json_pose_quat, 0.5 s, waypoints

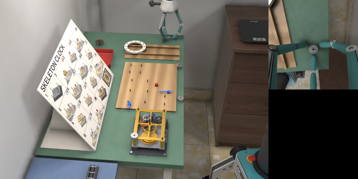R 401 -523 14, -1 0 -100, -76 -65 0, 37, tips 0 -25 199, 22 13 200, -21 13 199. Base. Camera 770 931 946, -10 -76 -65, -99 15 -2
{"arm": {"position": [0.401, -0.523, 0.014], "rotation": [0.000, -0.907, 0.421, 0.003], "gripper": 0.037, "thumb": [0.000, -0.025, 0.199], "index": [0.022, 0.013, 0.200], "middle": [-0.021, 0.013, 0.199]}, "base": [0.000, 0.000, 0.000]}

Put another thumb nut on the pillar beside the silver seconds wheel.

{"arm": {"position": [0.401, -0.523, 0.013], "gripper": 0.019, "thumb": [0.000, -0.014, 0.197], "index": [0.009, 0.005, 0.197], "middle": [-0.009, 0.005, 0.196]}}
